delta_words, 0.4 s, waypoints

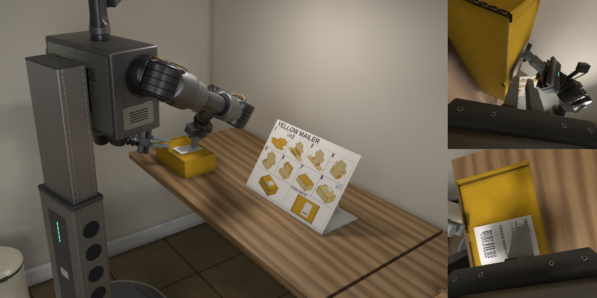R -112 789 1827, -25 90 35, 81 0 59, 0. L -224 774 1788, 98 18 6, 17 -98 13, 13. Base. Camera 887, 1 41 91, 100 -3 0

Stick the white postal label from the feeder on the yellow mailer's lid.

R left 14 up 8 near 10 tipaway 0 open 1 L left 66 up 42 away 54 tipaway 0 open 44 B500500500
